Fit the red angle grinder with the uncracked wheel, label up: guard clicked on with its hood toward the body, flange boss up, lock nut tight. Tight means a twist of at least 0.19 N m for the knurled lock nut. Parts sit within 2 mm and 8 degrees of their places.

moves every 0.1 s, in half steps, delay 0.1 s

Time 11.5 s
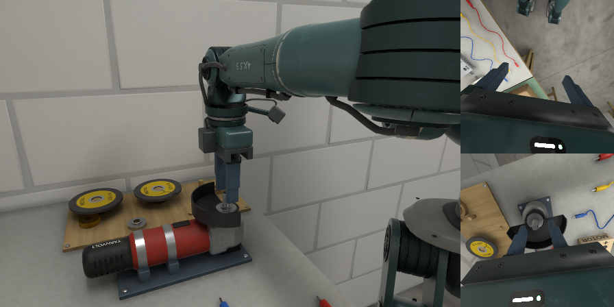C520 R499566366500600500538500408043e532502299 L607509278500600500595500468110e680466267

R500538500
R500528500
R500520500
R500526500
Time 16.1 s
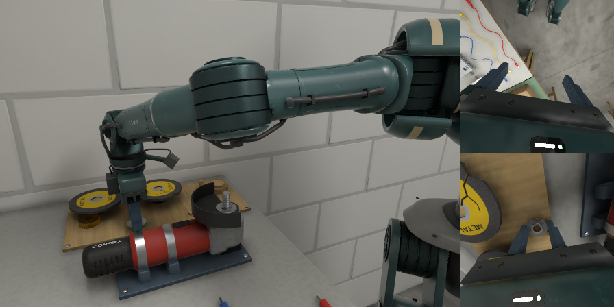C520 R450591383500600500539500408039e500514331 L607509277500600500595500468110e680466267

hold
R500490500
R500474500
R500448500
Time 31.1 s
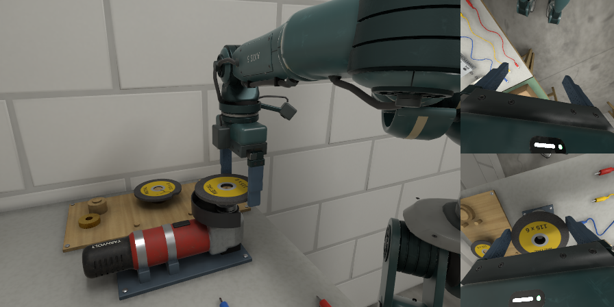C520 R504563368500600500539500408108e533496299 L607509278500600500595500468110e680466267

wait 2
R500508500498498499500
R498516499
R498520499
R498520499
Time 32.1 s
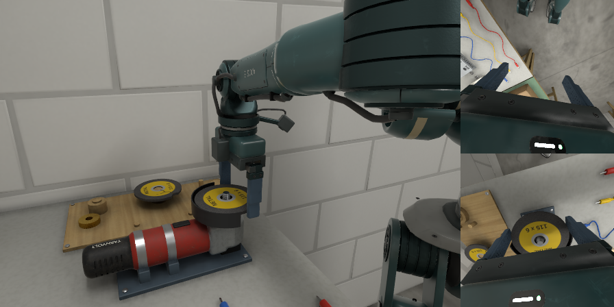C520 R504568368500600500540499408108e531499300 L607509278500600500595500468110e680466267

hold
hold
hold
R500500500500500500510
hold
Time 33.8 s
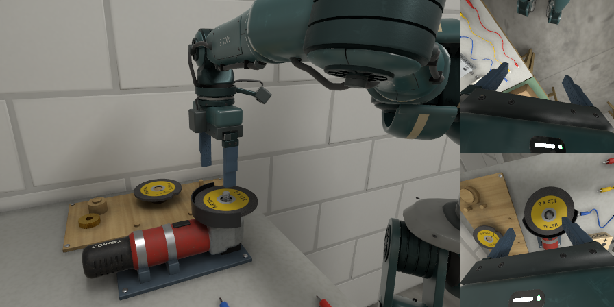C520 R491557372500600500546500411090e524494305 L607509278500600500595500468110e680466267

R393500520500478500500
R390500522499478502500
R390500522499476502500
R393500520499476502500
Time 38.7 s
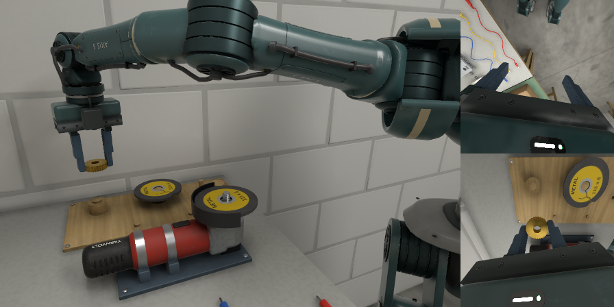C520 R435557382499600500575501566040e498495341 L607509278500600500595500468110e680466267

R591506477501394498500
R592508475501392498500
R592508475501394498500
R594508476501394498500
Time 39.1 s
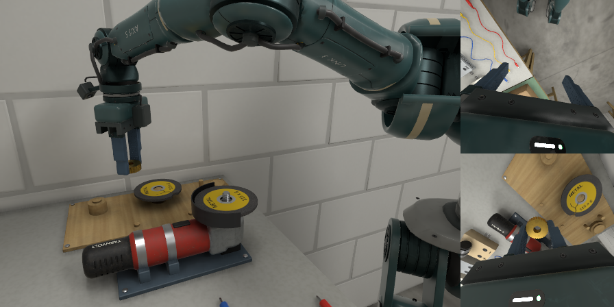C520 R454557377499600500507500600040e508486327 L607509278500600500595500468110e680466267

R596510476501392498500
R596508476501392498500
R594508476501394498500
R594508476500396500500
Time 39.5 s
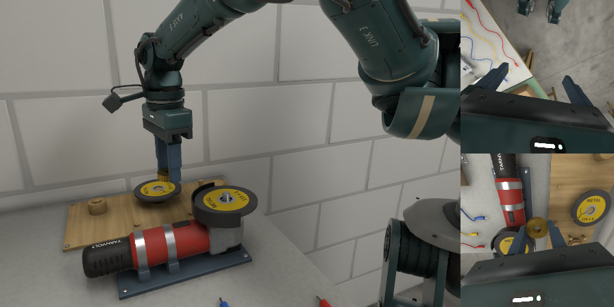C520 R477558371500600500429500570040e523472318 L607509278500600500595500468110e680466267

R589508477500400500500
R584506480501406498500
R562504484501428498500
R540502490500454500500
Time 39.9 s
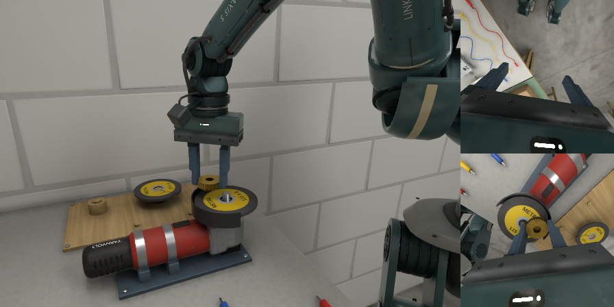C520 R493560367499600500401499515040e533463318 L607509278500600500595500468110e680466267

R518502495500478500500
hold
hold
hold
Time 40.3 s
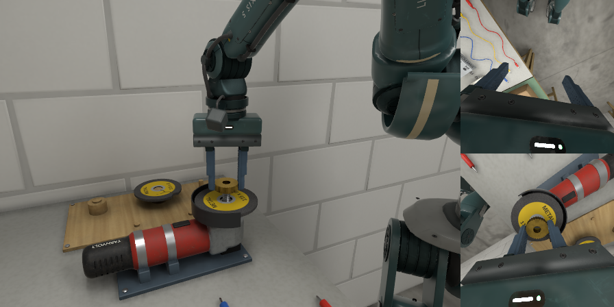C520 R499560366500600500400500494040e537460319 L607509278500600500595500468110e680466267

hold
R499508498
R499514496
R499518498
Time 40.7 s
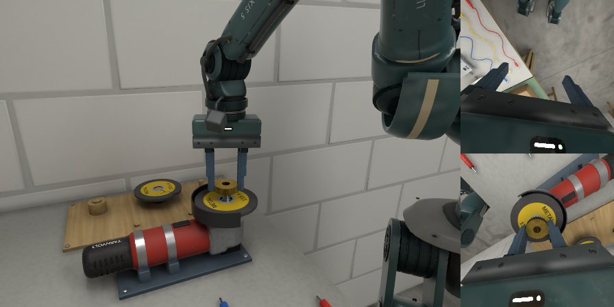C520 R499561366500600500400500494040e536460319 L607509278500600500595500468110e680466267

R500514500
R498510499
hold
hold
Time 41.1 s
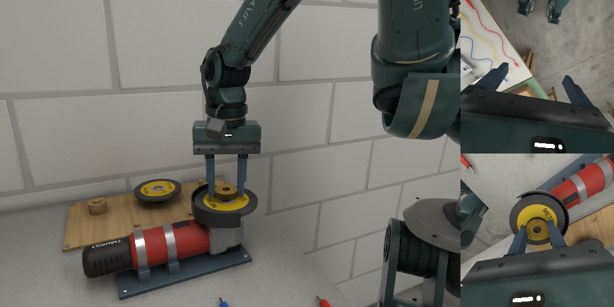C520 R499563366500600500400500494040e534461319 L608509278500600500595500468110e680466267

hold
R498500499500500500500
hold
hold
hold
R500500500
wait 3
R498502499500534500506
R498504499500570500500
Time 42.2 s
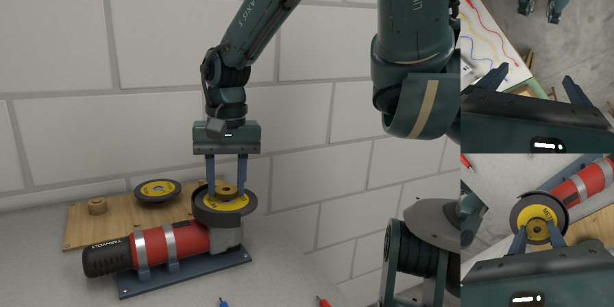C520 R499563366500600500400500494040e535461319 L607509278500600500595500468110e680466267

R499504498498594499500
R499504498498606499500
R499504498500610500500
R499504498500612500500
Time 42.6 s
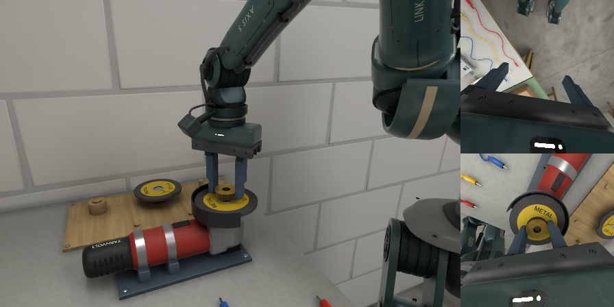C520 R499563366500600500415500552041e534467314 L608509278500600500595500468110e680466267

R499504498498612499500
R499504498498614499500
R499504498500612500500e498528483
R499504498498614499500
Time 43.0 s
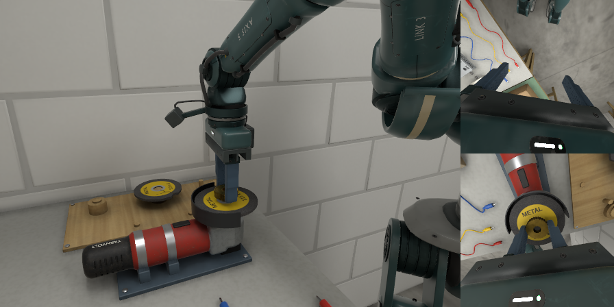C520 R499564366500600500478500598041e534474308 L608509278500600500595500468110e680466267

R499504498498612499500
R499504498500612500500
R499502498500612500500
R499502498500612500500e499522489
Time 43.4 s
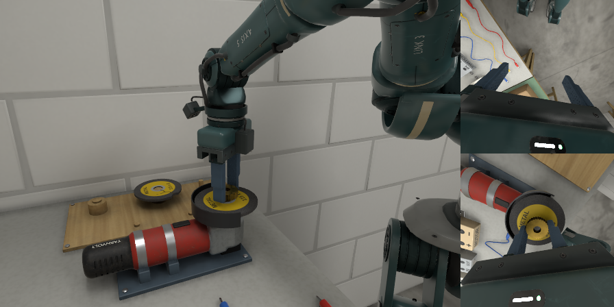C520 R499564366500600500555500583041e533480305 L608509278500600500595500468110e680466267

R499502498499614502500
R499502498499614502500
R499502498500612500500
R499502498500612500500
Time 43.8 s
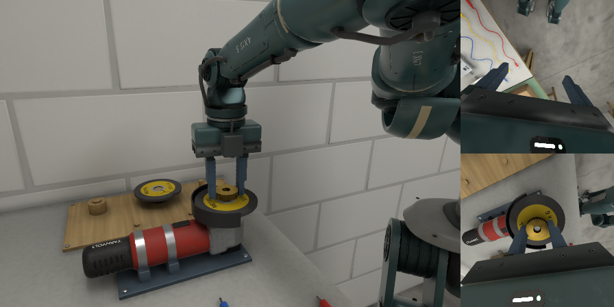C520 R499564366500600500599500517041e533485303 L607509278500600500595500468110e680466267

R501502498499612502500e499520496
R501502498499614502500
R501502498500612500500
R501502498500612500500e499516496
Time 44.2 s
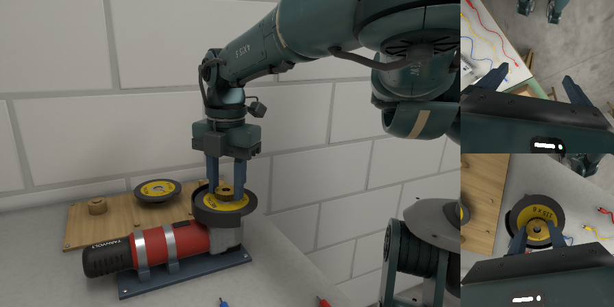C520 R499564366500600500581500441041e533489301 L607509278500600500595500468110e680466267

R501502498500610500500
R501502498500614500500
R501502496500612500500
R501502496500612500500
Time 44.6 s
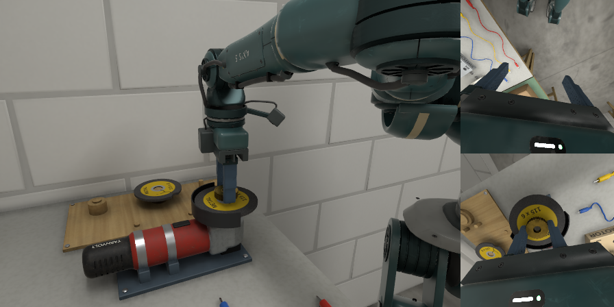C520 R498564366500600500514500401041e532493300 L607509278500600500595500468110e680466267

R501502496500602500500e501510498
R501502496500584500500
R501502496500552500500
hold
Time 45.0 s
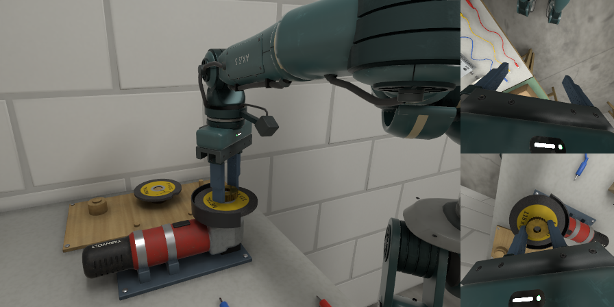C520 R498564366500600500441500420041e532496300 L607509278500600500595500468110e680466267

hold
hold
R500500500500500500500
hold
hold
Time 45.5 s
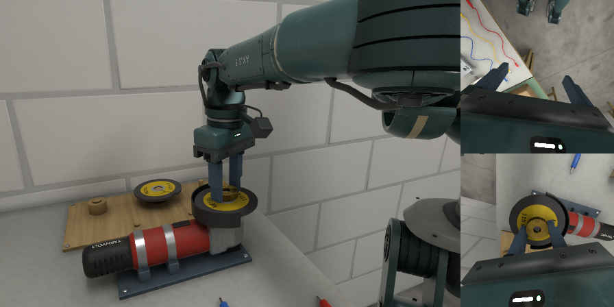C520 R498564366500600501438500422041e532496300 L607509278500600500595500468110e680466267

hold
R501502498498466499510
R501502496498430499500
R501502498500404500500
R500500500502394501500
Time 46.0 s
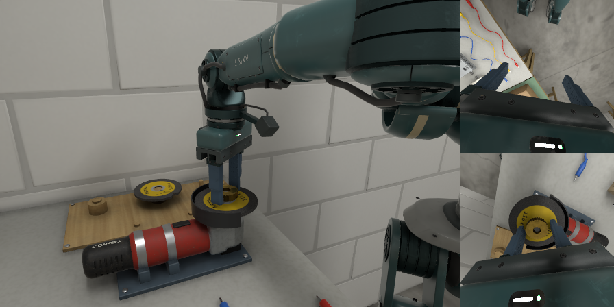C520 R499564366500600500466500406051e532495300 L607509278500600500595500468110e680466267

R500500500500390500500
R500500500500388500500
R499500502500390500500
R500500500500388500500
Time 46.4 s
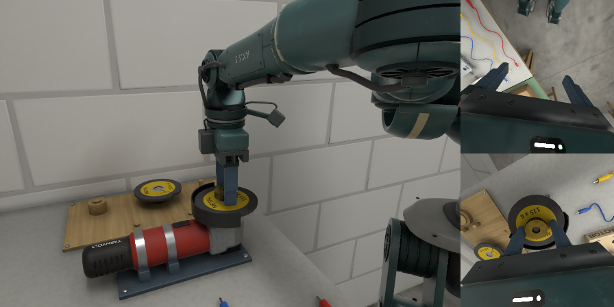C520 R498564366500600500534500406051e532493301 L607509278500600500595500468110e680466267

R500500500500388500500
R500500500500388500500
R500500500500388500500
R499498502499388502500e502474509
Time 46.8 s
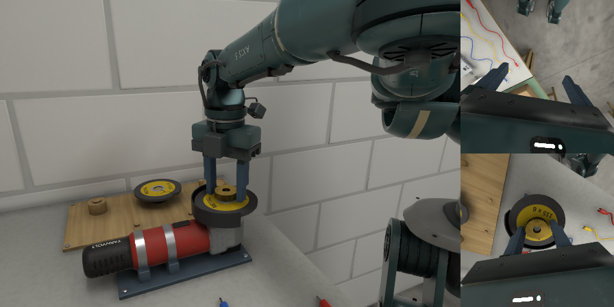C520 R499564366500600500591500460051e532489302 L607509278500600500595500468110e680466267

R499498502501390502500
R500500500502390501500
R500500500500390500500
R500500500500388500500
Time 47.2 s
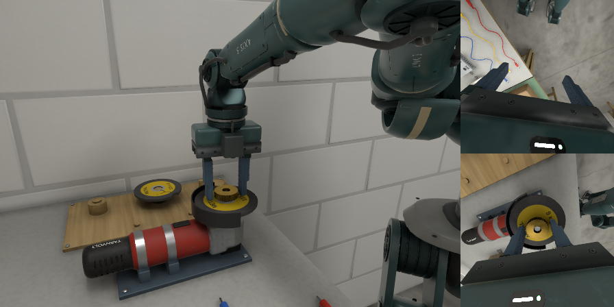C520 R499564366500600500593500538051e533485303 L607509278500600500595500468110e680466267

R500500500500388500500
R500500500500388500500
R499500502500388500500
R499500502502390501500
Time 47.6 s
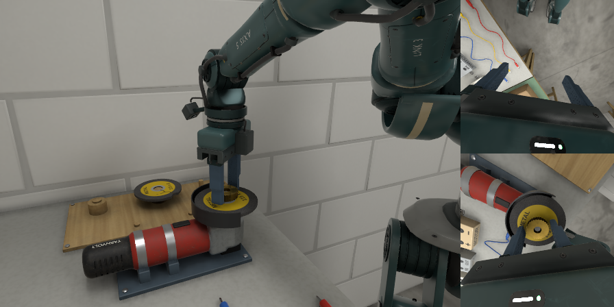C520 R499564366500600500526500596051e533478306 L607509277500600500595500468110e680466267

R500500500500388500500
R502500501500390500500
R499500502500388500500
R499500502500388500500
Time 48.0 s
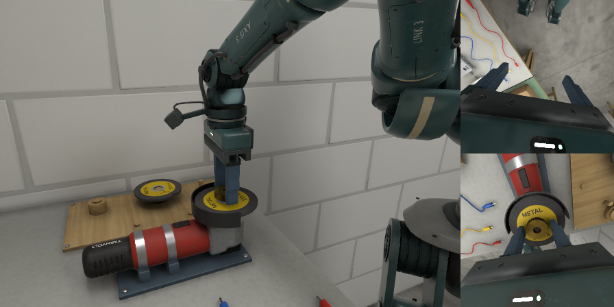C520 R499564366500600500457500590051e533474309 L607509277500600500595500468110e680466267

R500500500500388500500
R500500500500392500500
R500500500500400500500
R500500500500422500487
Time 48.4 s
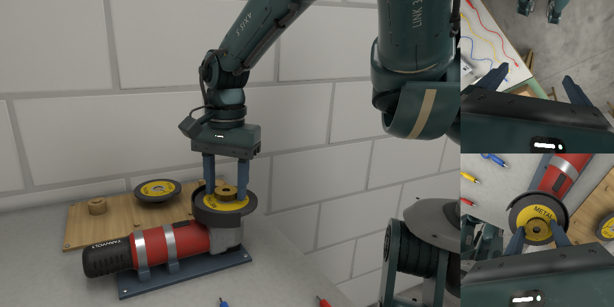C520 R499564366500600500403500523051e533465315 L607509278500600500595500468110e680466267

R500500500500484500500
R500500500500548500500
R498500501500592500500
R498500499500610500500
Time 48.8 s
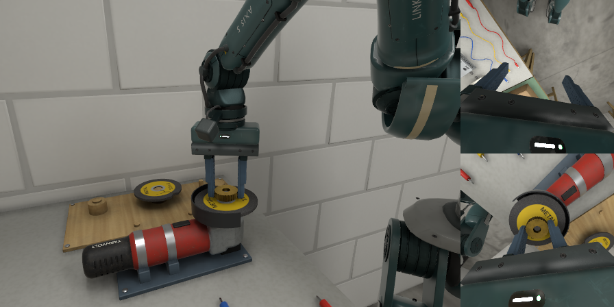C520 R499564366501600500401501516042e533465315 L607509278500600500595500468110e680466267

R498498499500616500495
R498498499500618500500e500530477
R498498501500616500500
R498498501500616500500
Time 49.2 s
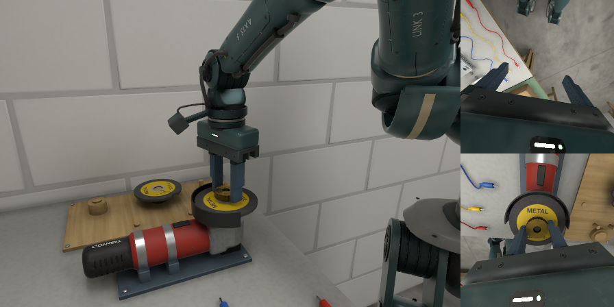C520 R499564366500600500443501582041e533472310 L607509277500600500595500468110e680466267

R498498501500616500500
R498498501500616500500e498526483
R498498501502618501500
R498498501502618501500
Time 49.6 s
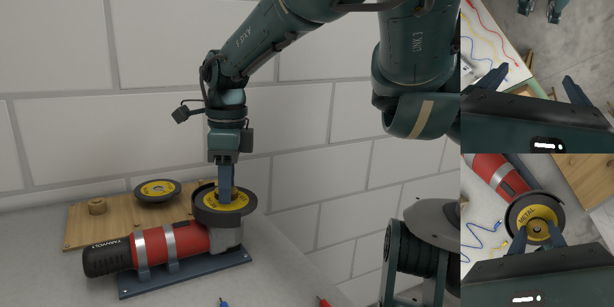C520 R499564366500600500532500595041e533480305 L607509277500600500595500468110e680466267

R498498501500616500500
R497498503500618500500e499522489
R499498504500616500500
R499498504502616501500
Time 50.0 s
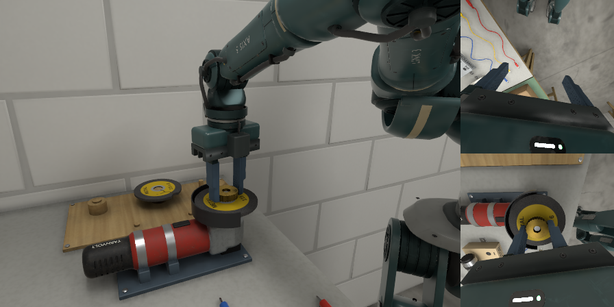C520 R499564366500600499587500549041e532484304 L607509277500600501595500468110e680466267

R499498504502616501500
R499498502501616498500e498520493
R499498502501618498500
R501498502500618500500
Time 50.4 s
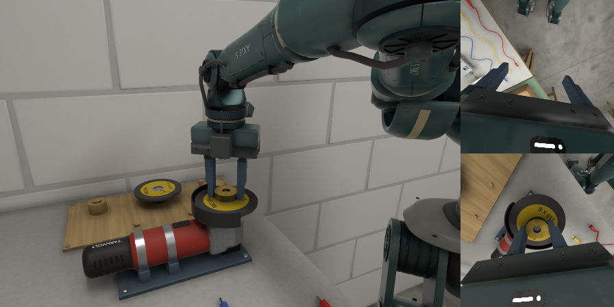C520 R498564366500600500595500468041e532489302 L607509277500600501595500468110e680466267

R501498502500616500500e499516496
R501498502501616498500
R501498502501618498500
R502498501501618498500
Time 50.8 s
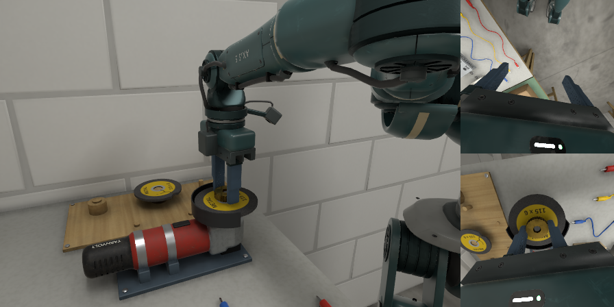C520 R498564366500600500540500409041e532493301 L607509277500600500595500468110e680466267

R502498501500616500500e501510496
R502498501500614500500
R502498501500602500500
R502498501500586500500
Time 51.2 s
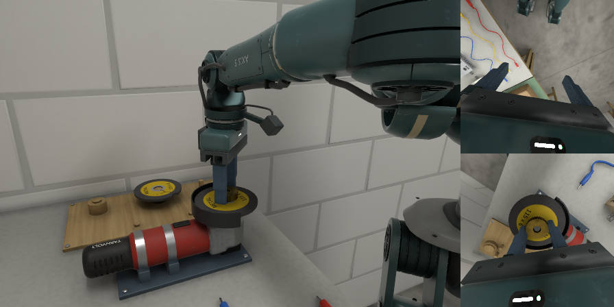C520 R498564366500600500458500409041e532496300 L607509278500600500595500468110e680466267

R502498499498554499500
hold
R502498499500504500500
hold
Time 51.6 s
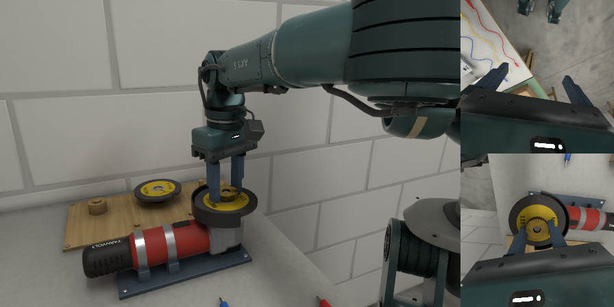C520 R498564366500600500426500433041e532498300 L607509278500600500595500468110e680466267

hold
R502498499498464499510
R502498499500428500500
R500498500500402500500
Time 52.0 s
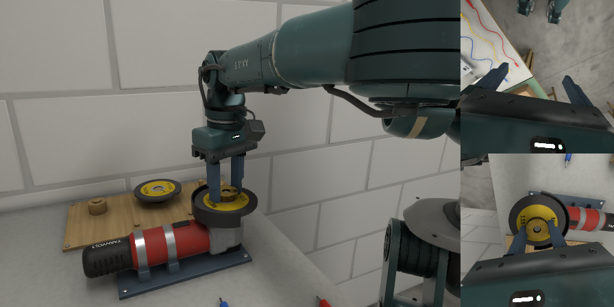C520 R498564366500600500431500428044e532497300 L607509278500600500595500468110e680466267

R498500499500390500500
R498500499500384500500
R500500500500384500500e500478506
R502500501500386500500
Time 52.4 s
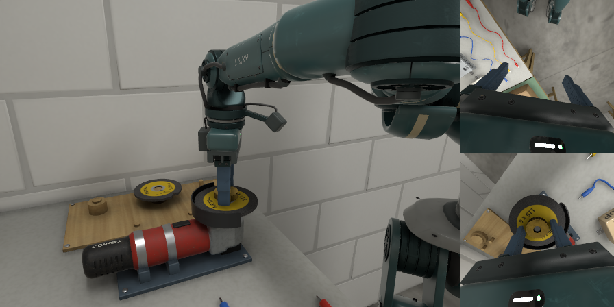C520 R498564366500600500500500400051e532495300 L607509278500600500595500468110e680466267

R500500500500384500500
R500500500502384501500
R500500500502384501500
R500500500500384500500
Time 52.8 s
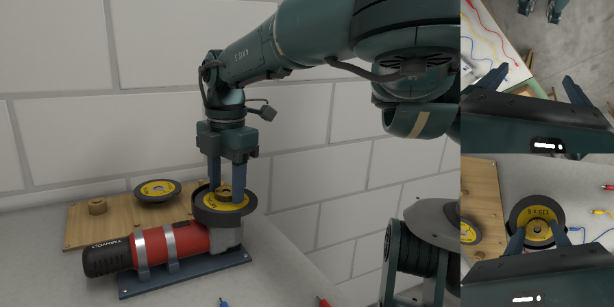C520 R498564366500600500574500433051e532491301 L607509278500600500595500468110e680466267

R500500500500386500500
R499500502500386500500
R500500500500384500500
R500500500500384500500
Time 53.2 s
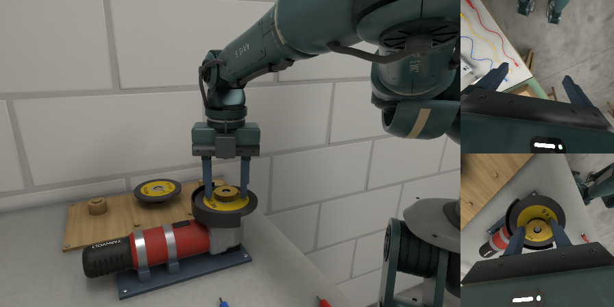C520 R499564366500600500600500509051e532487302 L607509278500600500595500468110e680466267

R500500500500384500500
R500500500500386500500
R500500500499384502500
R499500502499386502500e502468515
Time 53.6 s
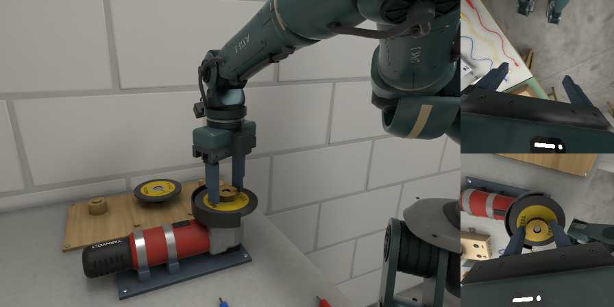C520 R499564366500600500560500580051e532482304 L607509278500600500595500468110e680466267

R499500502502384501500
R500500500502384501500
R500500500500386500500
R500500500500386500500
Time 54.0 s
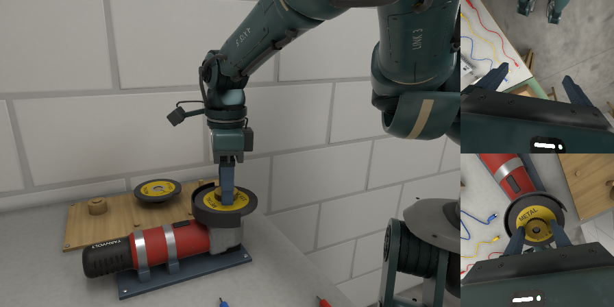C520 R499564366500600500471500596051e533475308 L607509277500600500595500468110e680466267

R500500500500384500500
R500500500500384500500
R500500500500388500500
R499500502500396500500
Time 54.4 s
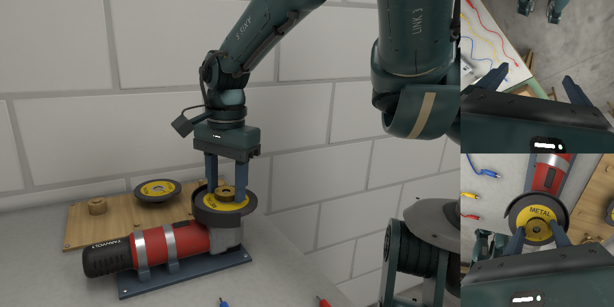C520 R499564366500600500415500552051e533470312 L607509277500600500595500468110e680466267

R499500502500420500486
R500500500500480500500
R501500498500548500500
R498500499500592500500
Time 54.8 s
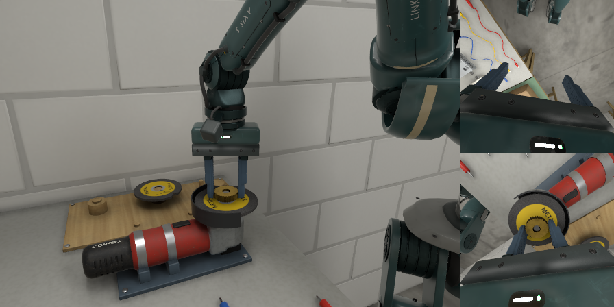C520 R499564366500600500400501504042e533465316 L607509278500600500595500468110e680466267

R498500499500610500500
R498500499500614500495
R496500499500616500500
R496500499500616500500
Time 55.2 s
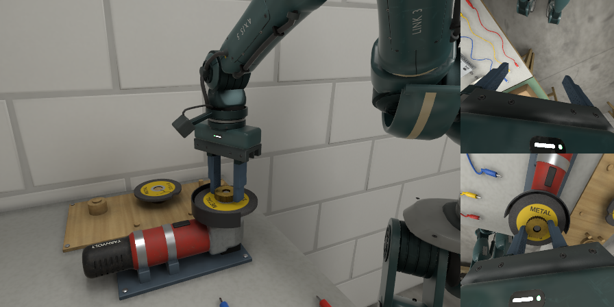C520 R499564366500600500435500576042e533474309 L608509277500600500595500468110e680466267

R496500499500616500500e498526483
R496498501500618500500
R496498501500616500500
R496498501502618501500
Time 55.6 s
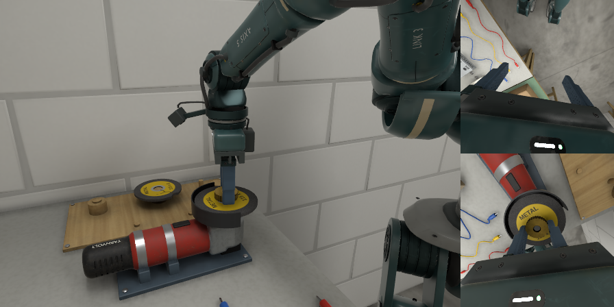C520 R499564366501600499512500599042e532479306 L607509277500600500595500468110e680466267

R495498503501618502500
R495498503501616502500e501522490
R497498503502616501500
R497498503502618501500
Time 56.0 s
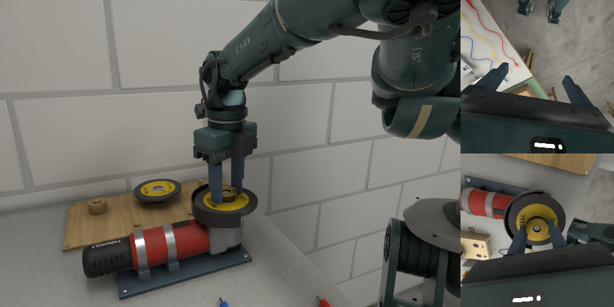C520 R499565365500600499575500566042e532484304 L607509277500600501595500468110e680466267

R497498503502618501500
R499498504502618501500e500518494
R499498504500616500500
R501498504501618498500
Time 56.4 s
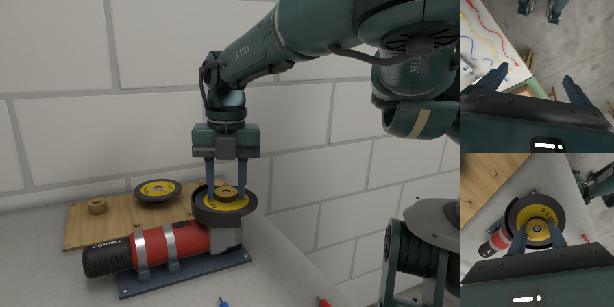C520 R499565365500600500599500488041e532488302 L607509277500600501595500468110e680466267

R501498504501616498500
R501498504501614498500
R503498503501616498500e499516496
R503498503501618498500
